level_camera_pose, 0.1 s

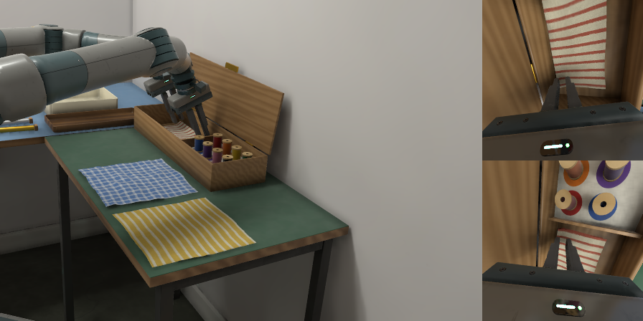R -77 578 1642, 32 93 19, -79 37 -48, 16. L -178 577 1807, 32 93 19, -79 37 -49, 16. Base. Camera 1382, 3 37 93, 100 -8 0
R481644661532593519421537452016 L455644702532593519421537451016 B500500500

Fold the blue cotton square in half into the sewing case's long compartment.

R481642661532593519421538451016 L455642702532593519421537451016
